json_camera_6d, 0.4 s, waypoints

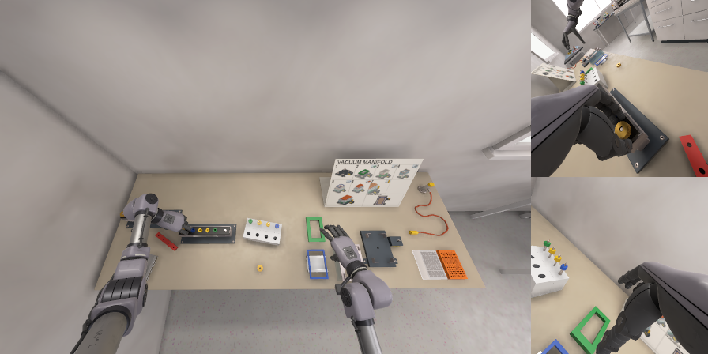R 255 269 717, -9 15 98, -25 -96 13, 96, tips 15 -12 123, 26 105 124, 5 106 125, -16 106 122, -40 102 103. L -400 251 842, -1 48 88, -97 -20 10, 35, tips 15 -22 125, 23 -72 125, 5 -71 125, -11 -40 66, -27 -38 59. Base. Head 0 62. Camera 968, 0 -47 -88
{"right": {"position": [0.255, 0.269, 0.717], "rotation": [-0.965, 0.231, -0.124, -0.246, -0.961, 0.125], "gripper": 0.096, "thumb": [0.015, -0.012, 0.123], "index": [0.026, 0.105, 0.124], "middle": [0.005, 0.106, 0.125], "ring": [-0.016, 0.106, 0.122], "little": [-0.040, 0.102, 0.103]}, "left": {"position": [-0.400, 0.251, 0.842], "rotation": [-0.223, 0.857, -0.465, -0.975, -0.200, 0.099], "gripper": 0.035, "thumb": [0.015, -0.022, 0.125], "index": [0.023, -0.072, 0.125], "middle": [0.005, -0.071, 0.125], "ring": [-0.011, -0.040, 0.066], "little": [-0.027, -0.038, 0.059]}, "base": [0.000, 0.000, 0.000], "head": [-0.001, 1.081]}

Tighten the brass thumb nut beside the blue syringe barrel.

{"right": {"position": [0.256, 0.269, 0.717], "rotation": [-0.965, 0.232, -0.121, -0.246, -0.961, 0.123], "gripper": 0.096, "thumb": [0.015, -0.012, 0.123], "index": [0.026, 0.105, 0.124], "middle": [0.005, 0.106, 0.125], "ring": [-0.016, 0.106, 0.122], "little": [-0.040, 0.102, 0.103]}, "left": {"position": [-0.397, 0.251, 0.843], "rotation": [0.631, 0.685, -0.366, -0.776, 0.555, -0.299], "gripper": 0.035, "thumb": [0.015, -0.022, 0.125], "index": [0.023, -0.072, 0.125], "middle": [0.005, -0.071, 0.125], "ring": [-0.012, -0.041, 0.065], "little": [-0.027, -0.038, 0.059]}, "base": [0.000, 0.000, 0.000], "head": [-0.002, 1.081]}
